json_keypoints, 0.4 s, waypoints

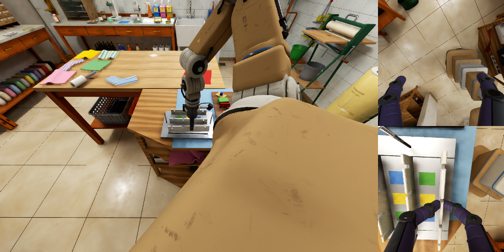R 245 -424 81, 0 0 -100, -48 88 0, 0, tips 0 -7 146, 0 9 146. L 331 335 340, 0 0 -100, 0 -100 0, 126, tips 0 75 146, 0 -74 147. Base. Head -60 50. Camera 55 -68 565, 32 -55 -77, -87 -50 0
{"right": {"points": [245.1, -424.6, 201.4, 249.6, -433.3, 81.4, 240.1, -415.7, 81.4], "thumb": [0.0, -7.3, 145.5], "index": [0.0, 9.2, 146.3]}, "left": {"points": [330.6, 335.4, 459.9, 330.6, 262.4, 339.8, 330.5, 408.5, 339.9], "thumb": [0.0, 74.6, 146.0], "index": [0.0, -74.1, 146.5]}, "base": [0.0, 0.0, 0.000], "head": [-1.045, 0.874]}

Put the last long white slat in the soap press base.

{"right": {"points": [244.6, -425.2, 191.2, 249.7, -433.4, 71.1, 240.2, -415.9, 71.2], "thumb": [0.0, 8.9, 136.8], "index": [0.0, -15.2, 132.8]}, "left": {"points": [330.5, 335.8, 459.7, 330.6, 262.7, 339.7, 330.4, 408.8, 339.7]}, "base": [0.1, 0.1, 0.000]}
